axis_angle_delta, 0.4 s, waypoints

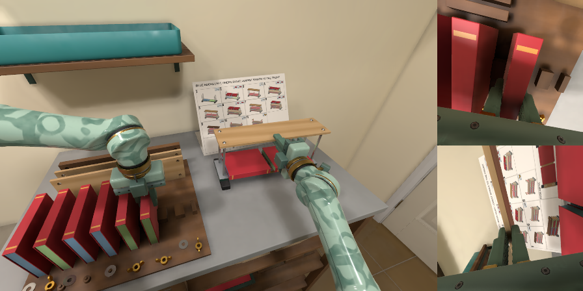R 678 -1 169, 87 49 1, 1 0 -100, 7. L 393 299 91, -1 0 -100, 57 -82 -1, 22. Base. Head 18 37. Camera 159 27 512, 76 24 -60, 31 -95 0

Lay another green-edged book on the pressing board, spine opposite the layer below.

right position: 0.1 0.1 -3.2; rotation: -0.65 0.76 0.07 1.3; gripper: 0.0
left position: 0.1 -0.1 6.8; rotation: -0.49 -0.76 -0.42 0.2; gripper: 0.0
base: 0.0 0.0 0.0
head: 0.1 0.0
